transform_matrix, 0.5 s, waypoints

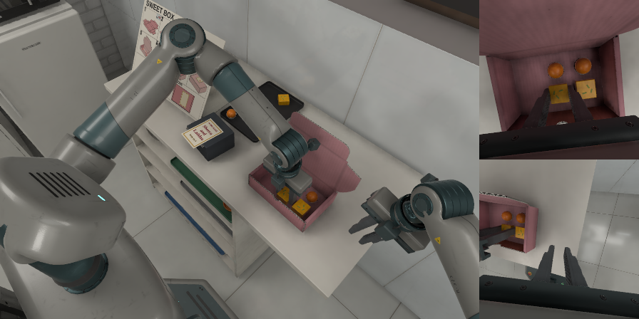R 542 -252 112, 0 26 -97, -1 -97 -26, 22. L 543 -28 21, 15 0 -99, 0 -100 0, 40. Camera 128 -266 819, 41 43 -80, 72 -69 0
right matrix: 1.000 -0.007 0.001 0.542 -0.007 -0.966 0.260 -0.252 -0.001 -0.260 -0.966 0.112; gripper: 0.022
left matrix: 0.988 -0.005 0.152 0.543 -0.005 -1.000 0.003 -0.028 0.152 -0.004 -0.988 0.021; gripper: 0.040

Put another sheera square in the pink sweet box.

left matrix: 0.988 -0.006 0.153 0.543 -0.006 -1.000 0.003 -0.028 0.153 -0.004 -0.988 0.019; gripper: 0.055
